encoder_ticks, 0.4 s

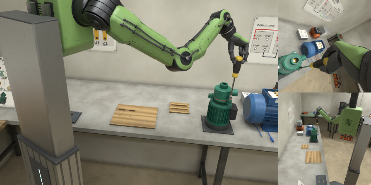R joints 44 32 76 -90 7, 608 -494 385, -16 -27 -95, 87 -50 0, 22, tips 15 28 124, 22 65 125, 5 65 125, -10 41 61. Torso joints 924. Base. Camera -530 -760 767, 72 52 -46, 60 -80 2
2543,2414,2914,1028,2132,22,15,28,124,22,65,125,5,65,125,-10,41,61,924,0,0,2048

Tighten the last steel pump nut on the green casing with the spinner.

2560,2418,2886,1007,2279,7,20,68,105,21,45,118,5,44,116,-10,41,58,923,0,0,2048
